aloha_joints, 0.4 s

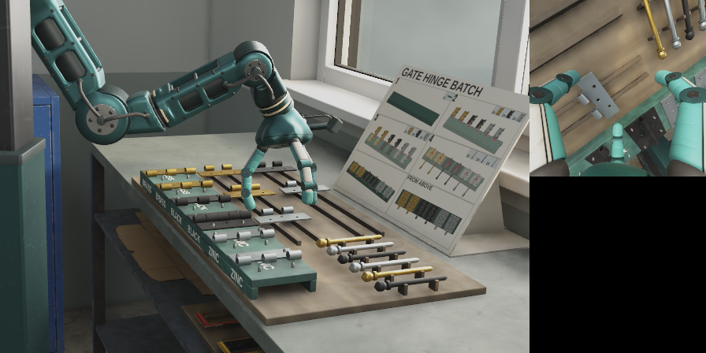R joints 83 24 95 13 -87 127, 114 -489 67, -31 -15 -94, -80 57 17, 121, tips 0 -69 152, 59 34 153, -60 35 152. Torso joints 725. Base. Camera -1248 -491 476, 96 3 -26, 5 -100 5
[1.456, 0.415, 1.658, 0.225, -1.520, 2.224, 0.82, 0.000, -0.069, 0.152, 0.059, 0.034, 0.153, -0.060, 0.035, 0.152, 0.725, 0.000, 0.000, 0.000]

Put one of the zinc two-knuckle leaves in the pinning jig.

[1.457, 0.387, 1.591, 0.228, -1.427, 2.201, 0.82, 0.000, -0.069, 0.152, 0.059, 0.034, 0.153, -0.060, 0.035, 0.152, 0.725, 0.000, 0.000, 0.000]
